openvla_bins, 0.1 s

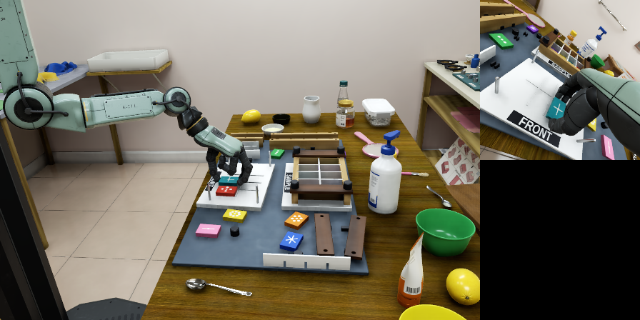R -30 49 1133, 7 90 43, 97 3 -23, 50, tips 19 20 148, 31 89 150, 8 89 150, -13 52 67. Base. Camera 577, -7 -90 -43

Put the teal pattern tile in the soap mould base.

129 128 128 129 130 126 77 128 128 128 128 128 128 128 128 128 128 128 128 128 128 128
